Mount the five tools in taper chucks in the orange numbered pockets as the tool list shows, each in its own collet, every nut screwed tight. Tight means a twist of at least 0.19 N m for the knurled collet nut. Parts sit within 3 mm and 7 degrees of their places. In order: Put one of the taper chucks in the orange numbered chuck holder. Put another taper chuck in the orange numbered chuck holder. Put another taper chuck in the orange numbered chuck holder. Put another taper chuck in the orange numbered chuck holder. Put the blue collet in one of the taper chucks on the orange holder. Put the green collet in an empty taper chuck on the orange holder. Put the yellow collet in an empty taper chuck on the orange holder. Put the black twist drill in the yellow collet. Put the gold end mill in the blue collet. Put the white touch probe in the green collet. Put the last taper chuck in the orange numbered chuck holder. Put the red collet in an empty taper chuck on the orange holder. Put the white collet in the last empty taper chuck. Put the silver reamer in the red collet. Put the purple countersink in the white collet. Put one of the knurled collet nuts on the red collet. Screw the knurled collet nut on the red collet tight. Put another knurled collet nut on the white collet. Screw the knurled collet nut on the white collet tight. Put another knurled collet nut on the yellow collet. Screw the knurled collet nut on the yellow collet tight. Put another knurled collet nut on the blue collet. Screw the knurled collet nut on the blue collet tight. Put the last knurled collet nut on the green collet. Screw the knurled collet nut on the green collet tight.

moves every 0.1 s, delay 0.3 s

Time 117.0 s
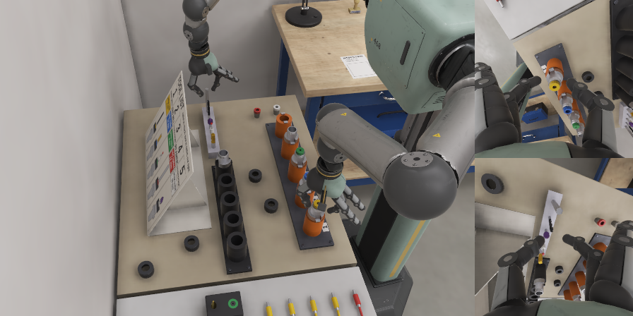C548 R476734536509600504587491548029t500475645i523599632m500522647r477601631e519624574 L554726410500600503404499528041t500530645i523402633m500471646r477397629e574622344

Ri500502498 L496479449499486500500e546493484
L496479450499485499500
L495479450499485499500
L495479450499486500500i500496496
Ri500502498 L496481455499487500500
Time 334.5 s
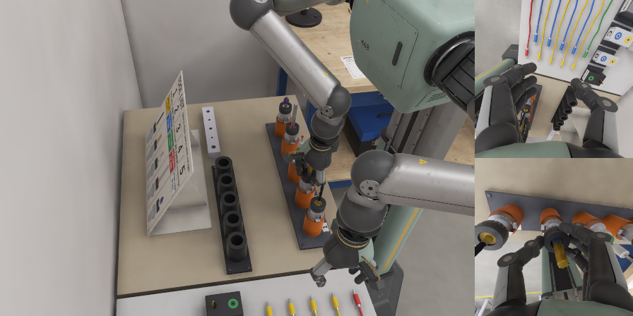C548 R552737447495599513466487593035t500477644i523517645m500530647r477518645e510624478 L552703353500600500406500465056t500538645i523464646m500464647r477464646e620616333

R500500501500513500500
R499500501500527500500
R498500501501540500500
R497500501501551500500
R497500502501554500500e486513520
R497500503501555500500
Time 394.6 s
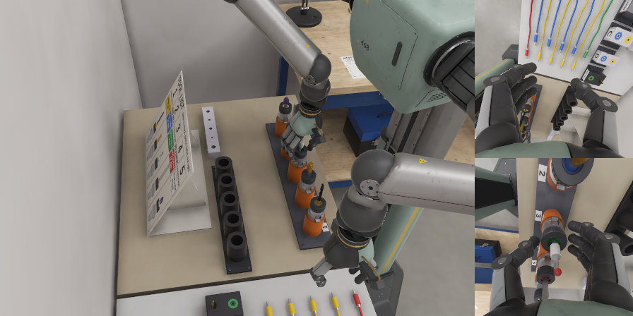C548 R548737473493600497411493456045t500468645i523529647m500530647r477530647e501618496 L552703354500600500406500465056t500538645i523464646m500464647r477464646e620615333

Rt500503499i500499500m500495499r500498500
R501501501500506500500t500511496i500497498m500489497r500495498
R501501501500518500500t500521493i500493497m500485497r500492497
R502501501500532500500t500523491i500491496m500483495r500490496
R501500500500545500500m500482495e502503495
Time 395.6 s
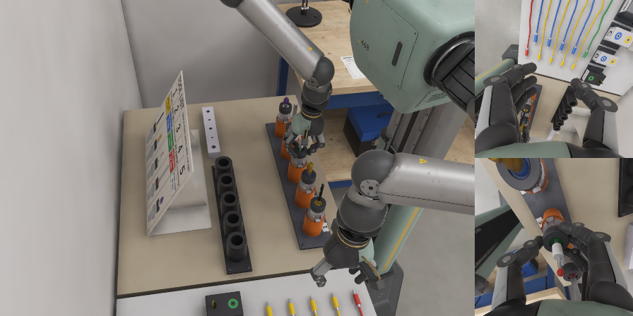C548 R549738473493600502404493526036t500476644i523517645m500529647r477516645e501620494 L552703353500600500406500465056t500538645i523464646m500464647r477464646e620615333

R499500501501556500500
R499500501501556500500
R498500502501555500500
R499500502500555500500e494507517
R499500503500556500500
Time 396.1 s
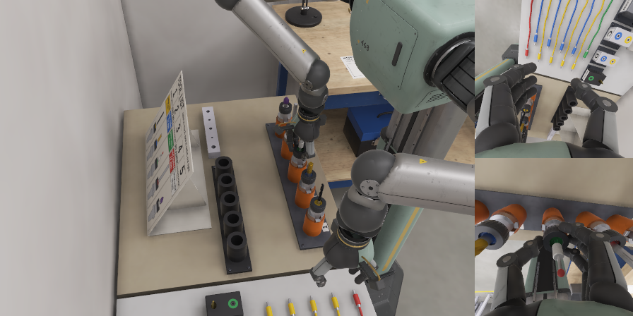C548 R548738472498600507477493597036t500476644i523517645m500529647r477516645e499623498 L552703353500600500406500465056t500538645i523464646m500464647r477464646e620615333

R499500503501556500500
R500500503501555500500
R500500503501555500500e496508518 Le498499500
R500500503501556500500
R501500503501556500500
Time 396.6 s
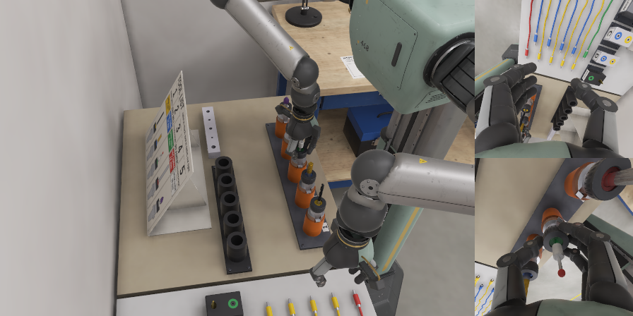C548 R548738473505600505573493568036t500476644i523517645m500529647r477516645e496628508 L552703354500600500406500465056t500538645i523464646m500464647r477464646e620616333

R501499503500556500500e496508517
R502499503500550500500
R502499502500538499500
R502500502500526499500
R502499501500517500500
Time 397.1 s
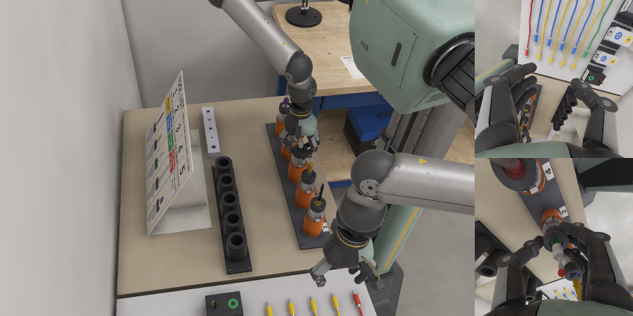C548 R547738474506600498596493471036t500476644i523517645m500529647r477516645e494633517 L552703354500600500406500465056t500538645i523464646m500464647r477464646e620616333

R502499501500513500500
R502499501500512500500
R502499501500512500500e500499500
R501499501500511500500
R501499501500512499500
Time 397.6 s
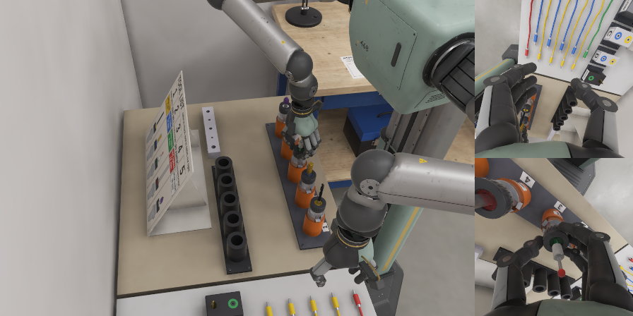C548 R548738474505600496576493435035t500476644i523516645m500529647r477516645e493636520 L552703354500600500406500465056t500538645i523464646m500464647r477464646e620616333

R501499501500512499500
R501499501500510500500
R501499501500508500500
R501499500500506500500
R501499500499505500500
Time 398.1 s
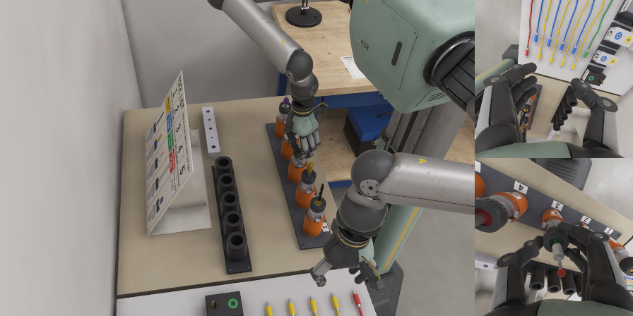C548 R548738474505600495560493420035t500476644i523515645m500529647r477516645e493636521 L552703354500600500406500465056t500538645i523464646m500464647r477464646e620615333

R501499500499505500500
R501499500500505500500
R501499500500504500500
R501499500500505500500
R501499500500505500500
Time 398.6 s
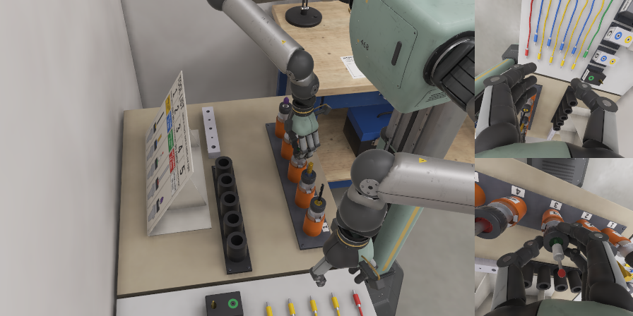C548 R548738474504600494552493415035t500476644i523514645m500529647r477516645e493637521 L552703354500600500406500465056t500538645i523464646m500464647r477464646e620615333

R501499500500505500500
R501499500499505500500
R501499500499505500500
R501499500500505500500
R501499500500505500500
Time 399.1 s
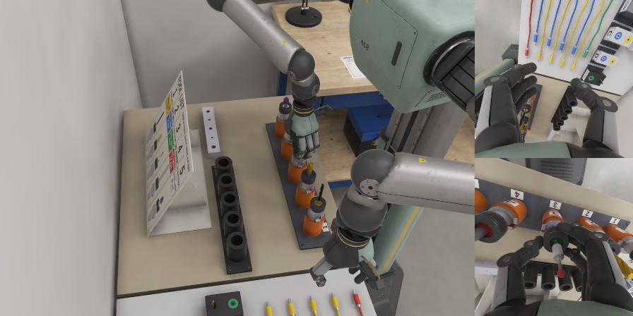C548 R548738474503600494546493412035t500476644i523514645m500529647r477516645e494637520 L552703354500600500406500465056t500538645i523464646m500464647r477464646e620615333

R501499500500505500500
R501499500500505500500i500497499m500480494
R501499501500498500500
hold
hold
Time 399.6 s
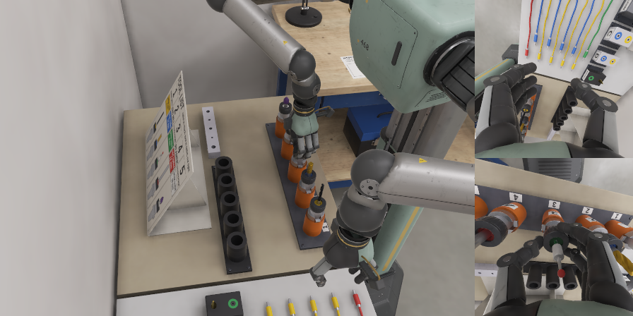C548 R548738474503600494539493408035t500476644i523514645m500529647r477516645e494637520 L552703354500600500406500465056t500538645i523464646m500464647r477464646e620615333

hold
hold
R501500501500504500500
R501500501500507500500
R501499501500507500500
R501499501500506500500
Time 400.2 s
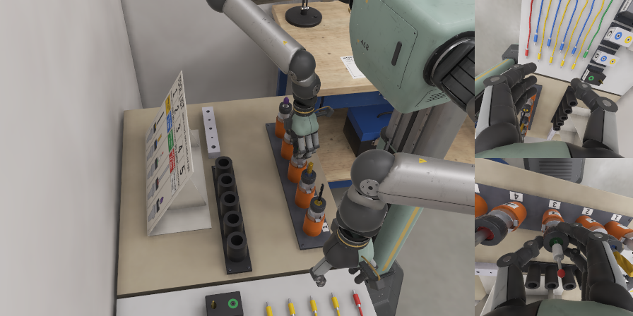C548 R548738474503600494541493409035t500476644i523514645m500529647r477516645e494637520 L552703354500600500406500465056t500538645i523464646m500464647r477464646e620615333

R501500501500504500500
hold
hold
R501499501t500510497i500499500m500490498r500496499
Rt500499500i500501500m500499500r500499500
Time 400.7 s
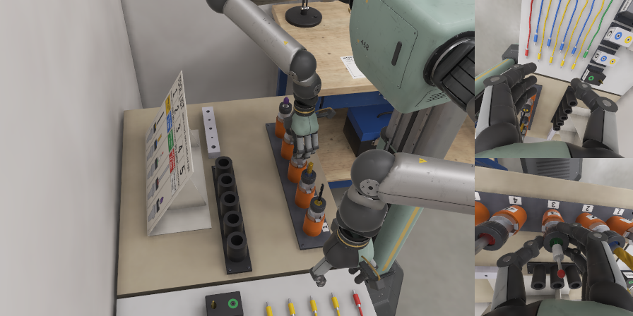C548 R548738474502600494534494406035t500476644i523513645m500529647r477517645e494638520 L552703354500600500406500465056t500538645i523464646m500464647r477464646e620615333

R500498501m500501500r500501500
Ri500501500
Rt500500499i500501500m500501500r500501500
Ri500501500m500501500r500501500
Rt500496500i500506500m500505500r500506500
R501498501t500490500i500516500m500508499r500515500
R501490501501501501500t500486500i500524500m500509499r500519500
R500480500503500501500t500491501i500519501r500513501
R496469497504498501500i500509501m500502500r500506501
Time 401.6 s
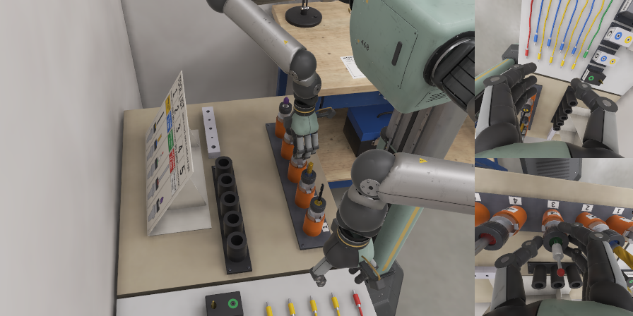C548 R548737474502600494533494406041t500473644i523516645m500531647r477520646e494638520 L552703354500600500406500465056t500538645i523464646m500464647r477464646e620615333

R491462496504496502500m500499500e503453492
R481460494503492502500m500497500e505444502
R473462494501487500500m500497500e505454521
R468469503500481500500
R466478515500476500500
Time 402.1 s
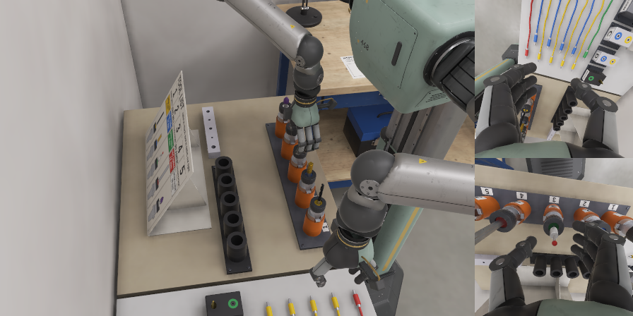C548 R545723472500600499536500407059t500462645i523537646m500539647r477536647e495618516 L552703353500600500406500465056t500538645i523464646m500464647r477464646e620615333

R466487526500472500500
R466492531499469500500
R467493533499468500500
R468494533500468500500e511498548
R467493533500467501500e514497544
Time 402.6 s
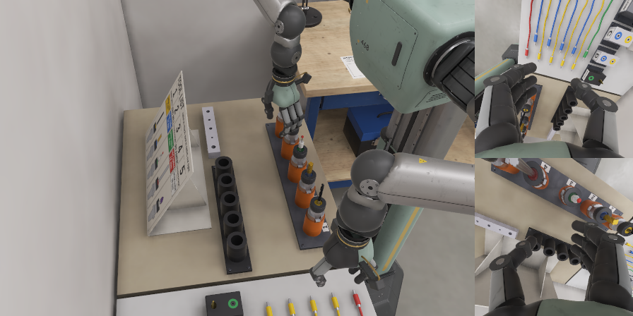C548 R529710477500600500568500426057t500462645i523537646m500537647r477536647e496608535 L552703354500600500406500465056t500538645i523464646m500464647r477464646e620615333

R467493532500467501500e515499541
R467493533500467501500e516501538
R467494533500468501500e516502532
R470494530500471500500
R475495525500474500500
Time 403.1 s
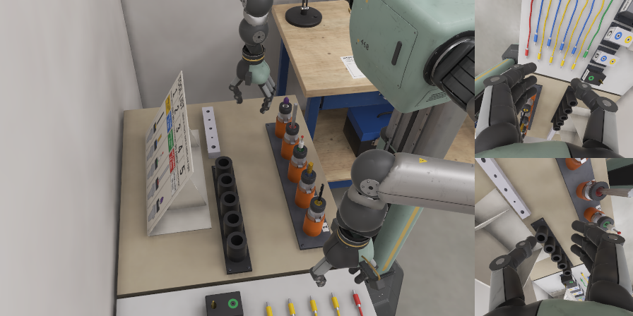C548 R510706495501600499598499479057t500462645i523537646m500537647r477536647e503607563 L552703354500600500406500465056t500538645i523464646m500464647r477464646e620615333

R482496518500481501500
R489497511500488501500
R495498506
hold
hold
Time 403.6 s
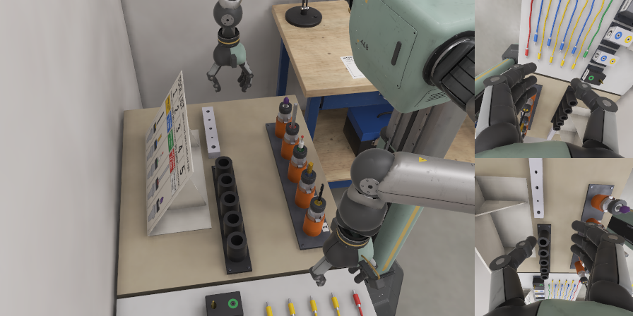C548 R495704509501600499596499529057t500462645i523537646m500537647r477536647e511609577 L552703354500600500406500465056t500538645i523464646m500464647r477464646e620616333

hold
hold
R501499500500499500500
R502499500
hold
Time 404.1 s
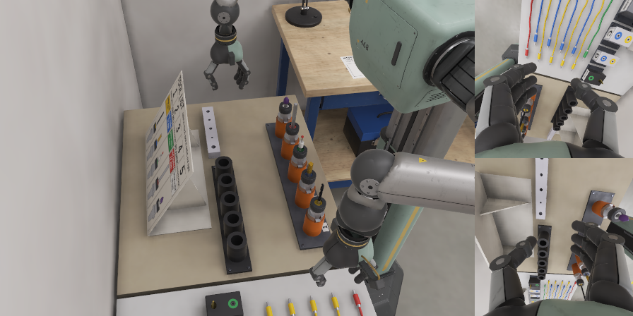C548 R494703510501600500594500533057t500462645i523537646m500537647r477536647e511609578 L552703354500600500406500465056t500538645i523464646m500464647r477464646e620616333

hold
hold
hold
hold
hold
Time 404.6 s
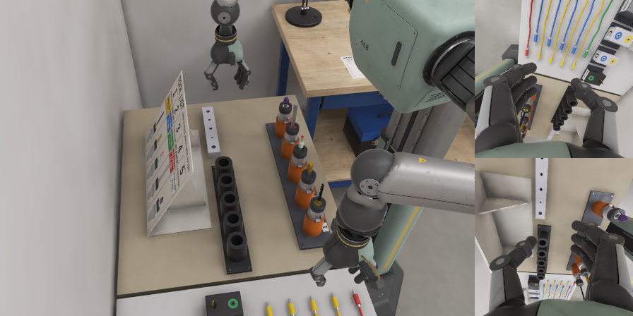C548 R494703510501600500594499534057t500462645i523537646m500537647r477536647e511609578 L552703354500600500406500465056t500538645i523464646m500464647r477464646e620616333

hold
hold
hold
hold
hold
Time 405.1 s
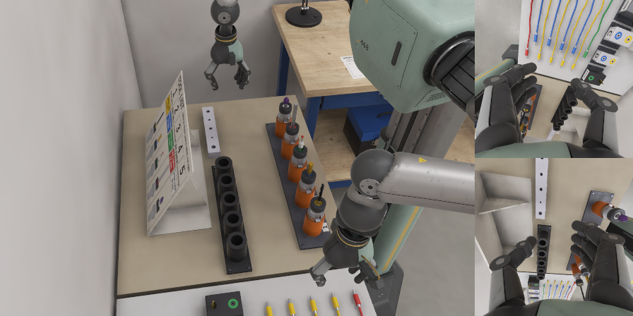C548 R494703510501600500594499534057t500462645i523537646m500537647r477536647e511609578 L552703354500600500406500465056t500538645i523464646m500464647r477464646e620616333

done
